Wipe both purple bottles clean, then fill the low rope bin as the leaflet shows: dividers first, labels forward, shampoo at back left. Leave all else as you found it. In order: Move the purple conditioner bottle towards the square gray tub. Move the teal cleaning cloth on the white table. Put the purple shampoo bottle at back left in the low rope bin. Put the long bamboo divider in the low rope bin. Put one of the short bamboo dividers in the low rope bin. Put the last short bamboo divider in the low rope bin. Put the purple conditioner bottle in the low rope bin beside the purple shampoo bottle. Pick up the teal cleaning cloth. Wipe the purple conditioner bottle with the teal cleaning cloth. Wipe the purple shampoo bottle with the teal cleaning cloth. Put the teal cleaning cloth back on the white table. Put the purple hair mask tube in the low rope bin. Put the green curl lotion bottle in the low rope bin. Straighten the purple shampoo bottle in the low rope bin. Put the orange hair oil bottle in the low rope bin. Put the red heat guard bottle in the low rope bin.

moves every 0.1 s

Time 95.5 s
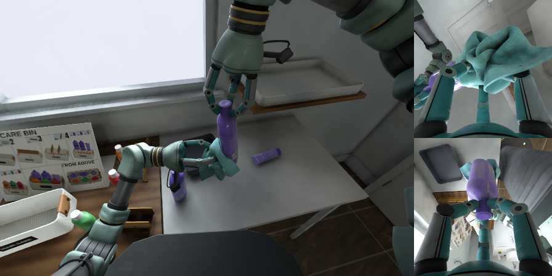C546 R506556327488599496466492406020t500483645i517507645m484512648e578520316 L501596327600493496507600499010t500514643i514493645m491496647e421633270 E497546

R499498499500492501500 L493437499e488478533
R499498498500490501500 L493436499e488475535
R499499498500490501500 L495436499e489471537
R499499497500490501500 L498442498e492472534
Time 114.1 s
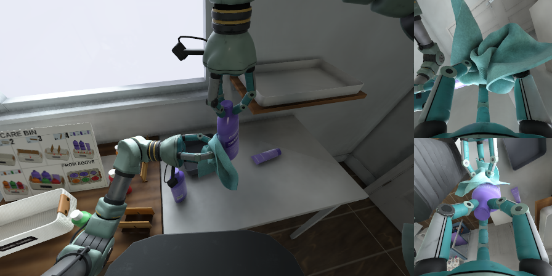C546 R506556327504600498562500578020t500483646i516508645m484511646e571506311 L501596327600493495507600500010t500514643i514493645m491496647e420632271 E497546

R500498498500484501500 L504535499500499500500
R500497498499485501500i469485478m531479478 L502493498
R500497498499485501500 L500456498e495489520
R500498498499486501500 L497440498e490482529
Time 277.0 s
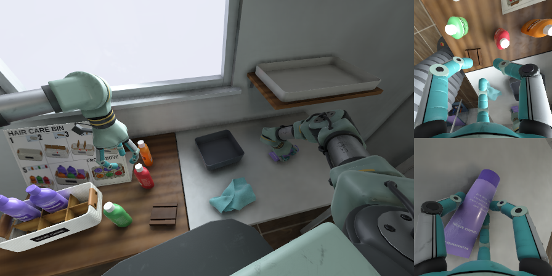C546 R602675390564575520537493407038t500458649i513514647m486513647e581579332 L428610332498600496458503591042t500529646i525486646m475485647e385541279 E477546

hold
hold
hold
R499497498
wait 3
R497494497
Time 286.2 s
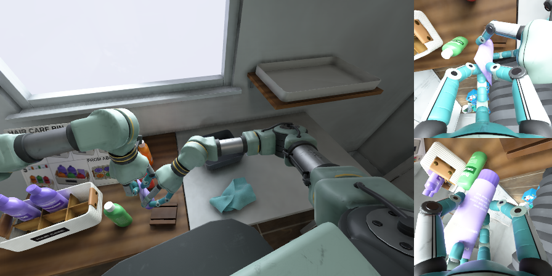C546 R447638310431562464550505414039t500457649i514513647m486514648e557593335 L443618312492600498586508550003t500513646i506495645m496495646e386560281 E477546

Rt500499500i501500500m499500500
Rt500499500i502501500m499500499
Rt500498500i503502500m497501500
Rt500497500i504502500m496502500
Rt500492498i520508499m482508499
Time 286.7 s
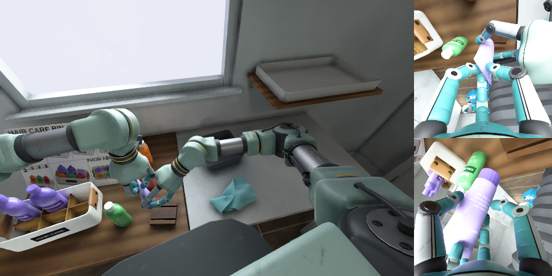C546 R447638310431562464550505414045t500454649i516515647m483515647e557593335 L443618312492600498586508550002t500513646i506495645m496495646e386560281 E477546

Rt500487498i526511499m475511499
R500499499t500482498i529512499m472512499
Rt500485499i521510499m478510499
Rt500493500i513506500
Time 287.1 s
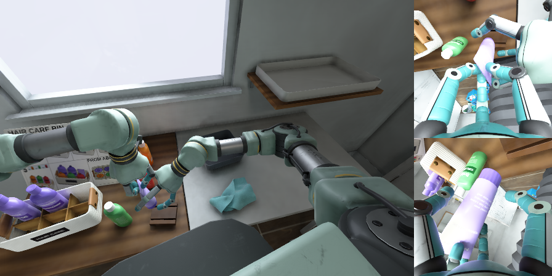C546 R446638310431562464550505414098t500435647i546527647m455527647e557593334 L443618312493600498586507550002t500513646i506495645m496495646e386560281 E477546

Rt500501500
Rt500505500m497501500
Rt500506500
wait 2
R502497499
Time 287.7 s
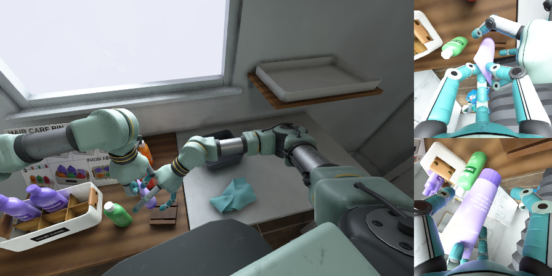C546 R446638310431562464550505414105t500440647i552530647m448530646e557593335 L443618312493600498586508550002t500513646i506495645m496495646e386560281 E477546

R511489504
R521479510
R529472514
R530472514
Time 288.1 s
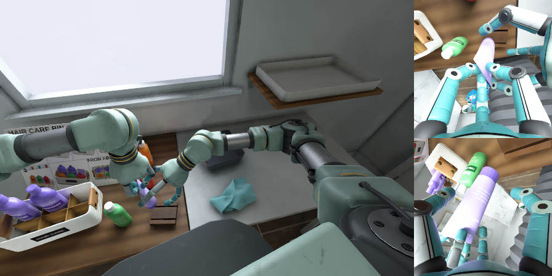C546 R453632314431562464550505413104t500440647i552530647m448530646e564589335 L443618312493600498586507550002t500513646i506495645m496495646e386560281 E477546

R521480509
hold
hold
hold
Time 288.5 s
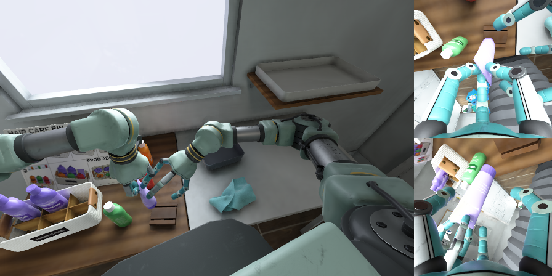C546 R458627316431562464550505414104t500440647i552530647m448530646e568585335 L443618312492600498586508550002t500513646i506495645m496495646e385560281 E477546

hold
hold
E507500
E530500
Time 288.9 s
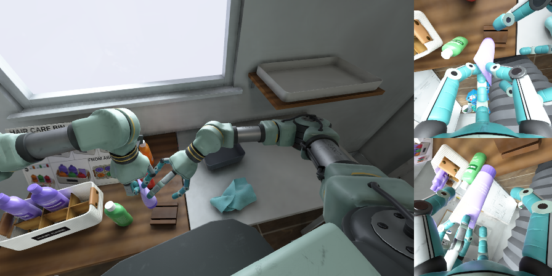C546 R459628317430562465549505413104t500440647i552530647m448530646e570585334 L444618313493600498587508549002t500513646i506495645m496495646e386560282 E478546

E562500
E596500
E621500
E633500
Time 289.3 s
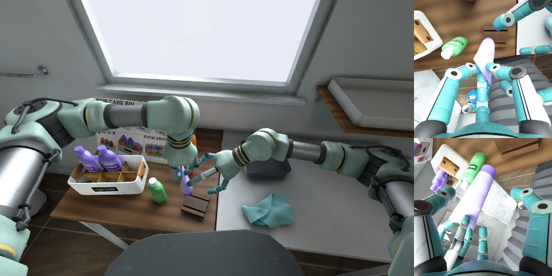C546 R496628324422562495510505401104t500440647i552530647m448530646e605585296 L482618326492600501599508511002t500513646i506495645m496495646e416560321 E501546

Li473517476m526518474 E631500
Li474517476 E613500
Lm525518474 E582500
Li475517476
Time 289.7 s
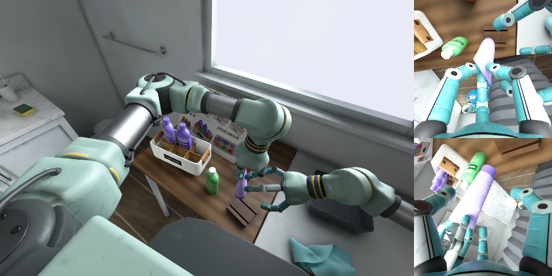C546 R539628314428562530465505407104t500440647i552530647m448530646e624585240 L527618322494600504594508465002t500513646i506495645m496495645e466560347 E528546

Lm524518474
Li476517476m523518475
Li477517476
Lm522518475
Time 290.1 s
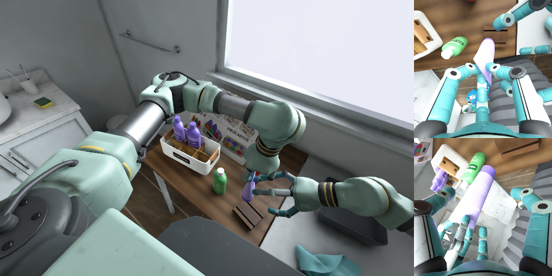C546 R542628312429562533461505408104t500440647i552530647m448530646e624585234 L530618321494600505592508462002t500513646i506495644m496495645e471560348 E530546

Li478517477
Li479517478m521518476
R504498496 L497495503500494499500i478517478m522518477
R518498488 L493487512501479498500i477517479m523518477
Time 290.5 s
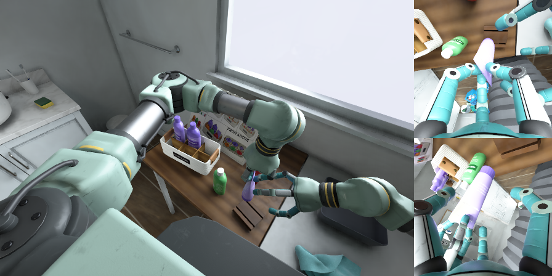C546 R543627311429562533461505408104t500440647i552530647m448530646e624585234 L530618321494600504594507465003t500513646i506495643m496495644e470560348 E530546

R531499480 L488479521502465497500
R539499475 L486475526502457497500i476517479m524518477
R535499477 L485476526502455497500i475517478m525518477
R522498486 L485478525502454497500
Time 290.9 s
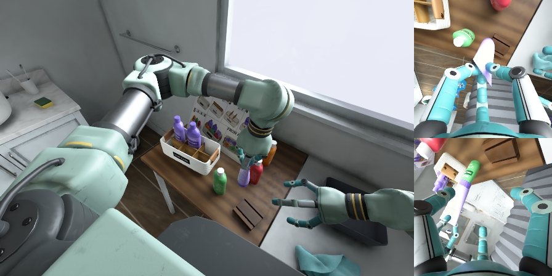C546 R556627304429562534461505408104t500440647i552530647m448530646e629583222 L525610331496600504599504517002t500513646i506495643m496495644e462550350 E530546

L486481525503454497500
L486484525502454497500i474517478m526518476
L487487524502454497500e482486500
L487489522502454496500
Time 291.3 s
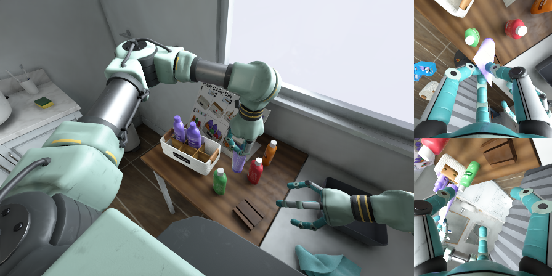C546 R558627303429562533461505408105t500440647i552530647m448530646e629582220 L521605339497600504573499568002t500513646i505495644m496495644e455542350 E530546

L488492520502455496500
R499499498 L489494518502455497500i474517477m527518476
L489496517501454497500
L490497518501454496500
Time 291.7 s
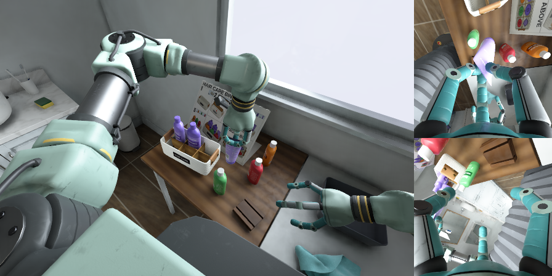C546 R558628303429562533461505408105t500440647i552530647m448530646e629582220 L517604347499600505525496597002t500513646i506495644m496495645e449538349 E530546

L490498518501454496500
L490498518501455496500i473517477
L490498517501455497500
L490498518501454496500
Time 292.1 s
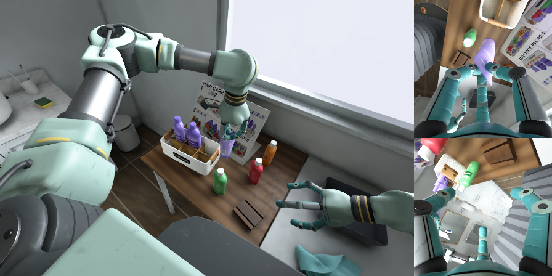C546 R558628303429562533461505408105t500440647i552530647m448530646e629582220 L514604353501600506469495595002t500513646i505495644m496495645e444535349 E530546

L490498517501454496500
L490498517500454496500
L490498517500454496500
L489499517499454496500
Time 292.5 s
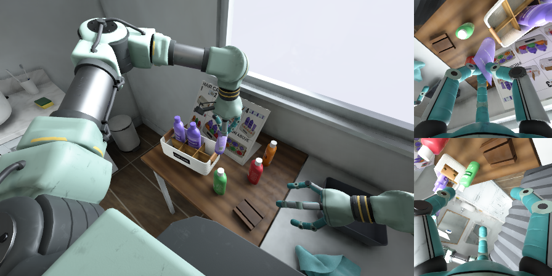C546 R558628303429562533461505408105t500440647i552530647m448530646e629582220 L511604360502600506422498562002t500513646i505495644m496495645e441532348 E530546

L489499518500454496500
L489500518499455496500
L489500520499455496500
L488502521499455496500
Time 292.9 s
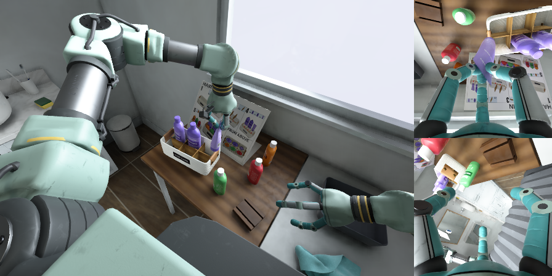C546 R558628303429562533461505408105t500440647i552530647m448530646e629582220 L507604367504600507401503511002t500513646i505495644m496495645e438530347 E530546

L488504522499454495500
L487506524499454495500
L486507525499454495500e499498499
L485509527499454496500
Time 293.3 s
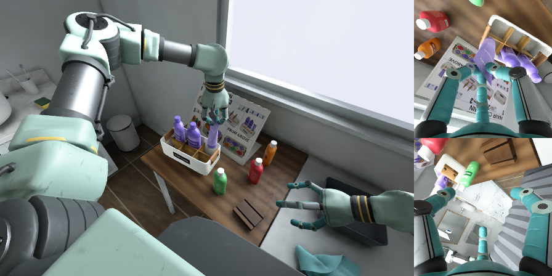C546 R558628303429562533461505408105t500440647i552530647m448530646e630582220 L503607376506600508411509455002t500513646i505495644m496495645e436530346 E530546

L485511528499455496500
L484513529498455495500e499516504
L486512526498461495500e500518505
L490507516499475497500e500512503
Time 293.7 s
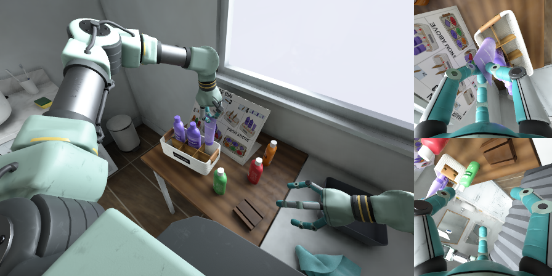C546 R558627303429562533461505408105t500440647i552530647m448530646e629582220 L498612387507599508447511416002t500513646i505495644m496495645e435533347 E530546

L495502506500489499500e503505502
hold
hold
hold
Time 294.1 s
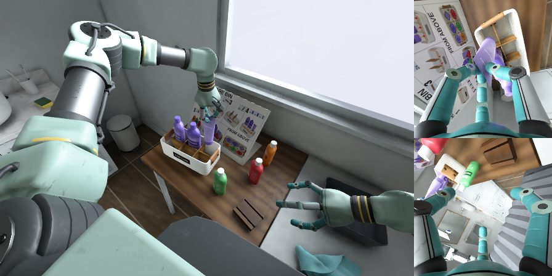C546 R558628303429562533461505408105t500440647i552530647m448530646e630582220 L497613388507599509451511413002t500513646i505495644m496495645e434534347 E530546

hold
L500498499
hold
L501497498
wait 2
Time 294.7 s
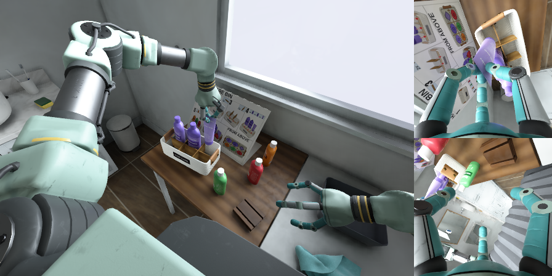C546 R558628303429562533461505408105t500440647i552530647m448530646e630582220 L498613387507599509451511414002t500513646i505495644m496495645e435534347 E530546

hold
hold
L498509497502500499500
L497520496504500498500
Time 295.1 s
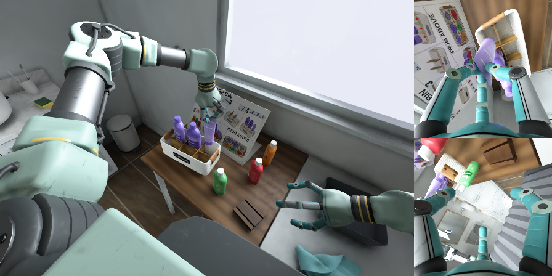C546 R558628303429562533461505408105t500440647i552530647m448530646e629582220 L497614387508599510451513414002t500513646i505495644m496495645e434534347 E530546

L496533496
L498540497
L499544498
L500544498
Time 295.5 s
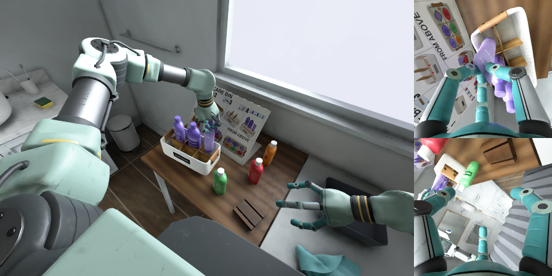C546 R558628303429562533461505408105t500440647i552530647m448530646e630582220 L497629387509599512451515414002t500513646i505495644m496495645e434542348 E530546

L500541499
L499536498
L499528498
L499519498
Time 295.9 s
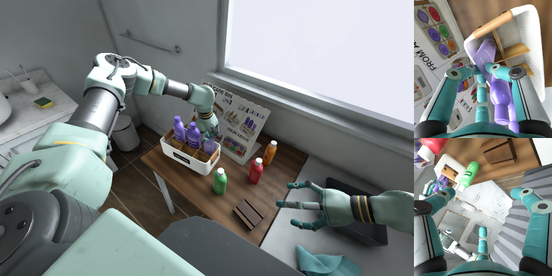C546 R558628303429562533461505408105t500440647i552530647m448530646e629582220 L497642387509599512451515414002t500513646i505495644m496495645e436550349 E530546

L499510498
hold
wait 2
Lt500487493i485509490m515510489
Lt500501500i499500500m501500500
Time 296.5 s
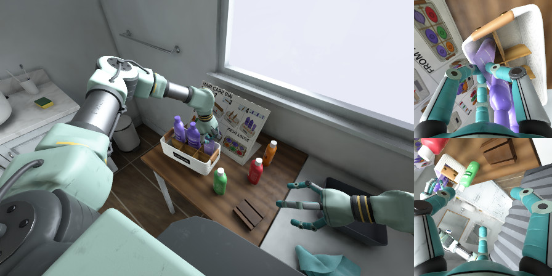C546 R558628303429562533461505408105t500440647i552530647m448530646e629582220 L497644387509599512451515414002t500513646i505495644m496495645e437552350 E530546

Lt500502500i501499500m499499500
Lt500502500i502499500m498499500
Lt500503499i503499499m498499499
L500499499t500506500i507497500m491496500
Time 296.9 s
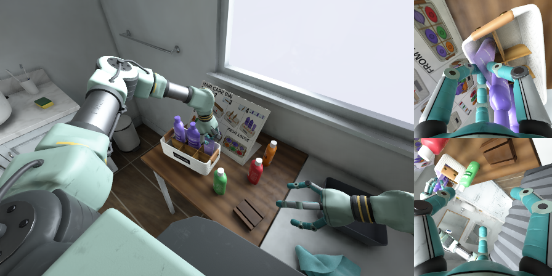C546 R558628303429562533461505408105t500440647i552530647m448530646e629582220 L497644387509599512451515414009t500517646i508493645m493493646e437552350 E530546

L500499499t500507500i508496501m491496500
Lt500503501i508497502m491497501
Lt500500501
hold
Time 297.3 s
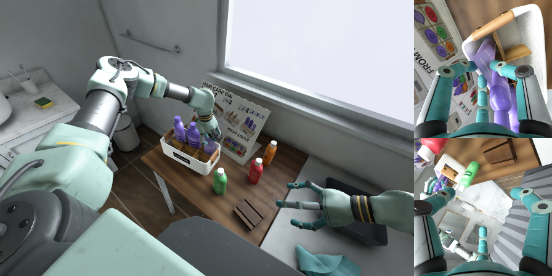C546 R558628303429562533461505408105t500440647i552530647m448530646e629582220 L497644387509599512451515414025t500522647i516490646m483490646e437552350 E530546

Lt500499500
hold
L499490498
L498474495e497484499
L500466485499496500500
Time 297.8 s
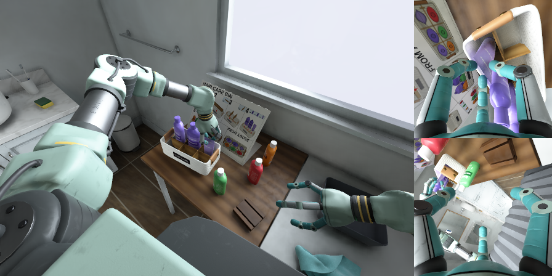C546 R558628303429562533461505408105t500440647i552530647m448530646e629582220 L497641386509599512451515414025t500521647i517490646m483489646e436550349 E530546

L505471469498489501500e499483499
L511482453496482502500e506488500
L516490444495478503500i501500500e515487501
L518492440494476502500e521485501
